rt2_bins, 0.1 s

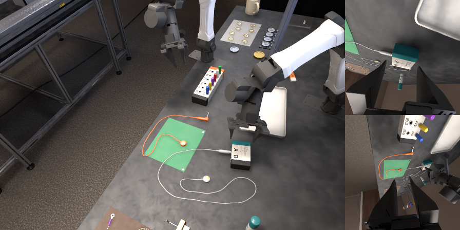R 368 -224 201, 32 47 -82, -59 78 22, 34. L 437 101 63, 52 20 -83, -46 89 -8, 75. Camera 943 268 792, -46 -46 -76, -63 77 -8

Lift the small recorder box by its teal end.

0 132 137 130 115 114 151 141 128 128 124 130 130 128 0
